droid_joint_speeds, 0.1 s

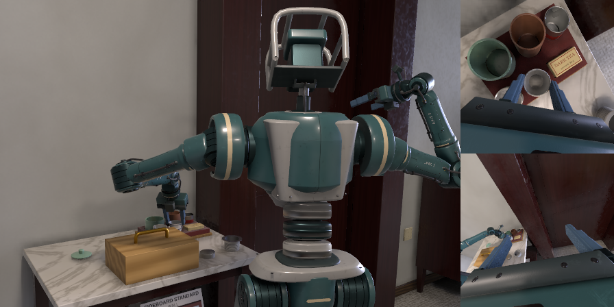R joints 11 68 64 135 -70 91 23, 293 -322 537, 82 46 -35, 45 -89 -10, 110. L joints 52 56 -66 90 -115 59 12, 539 310 74, 36 -14 -92, -35 -93 1, 51. Torso joints 452. Base. Camera -1120 431 582, 97 -19 -14, -19 -98 2

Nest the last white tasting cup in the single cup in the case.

[0.00, 0.00, 0.00, 0.00, 0.00, 0.00, 0.00, 0.00, -0.03, -0.02, -0.01, -0.04, -0.02, -0.04, -0.01, 0.57, 0.000, 0.000, 0.000, 0.00]
